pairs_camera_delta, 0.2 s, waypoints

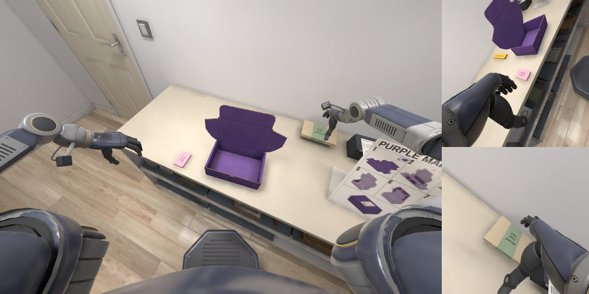R 500 -91 711, -1 59 81, 38 -74 55, 96, tips 15 -35 108, 21 127 109, 4 128 110, -13 129 106, -30 124 85. L -363 40 575, 0 59 81, -87 40 -30, 68, tips 15 -5 124, 21 -88 125, 4 -88 125, -12 -89 122, -27 -91 109. Base. Head 0 54. Camera 653, 0 -59 -81

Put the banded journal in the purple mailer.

R: position x=+25 y=-25 z=+29 rotation rx=+0.2 ry=+2.1 rz=+2.4 thumb thumb_x=+0 thumb_y=+0 thumb_z=-1 index index_x=+0 index_y=+0 index_z=+0 middle middle_x=+0 middle_y=+0 middle_z=+0 ring ring_x=+0 ring_y=+0 ring_z=+0 little little_x=+0 little_y=+0 little_z=+0 | L: position x=+0 y=+0 z=+0 grip=-1 thumb thumb_x=+0 thumb_y=+0 thumb_z=+0 index index_x=+0 index_y=+0 index_z=+0 middle middle_x=+0 middle_y=+0 middle_z=+0 ring ring_x=+0 ring_y=+0 ring_z=+0 little little_x=+0 little_y=+0 little_z=+0 | base forward=+0 left=+0 turn_left=+0.0 | head pan=+0.1 tilt=-0.1
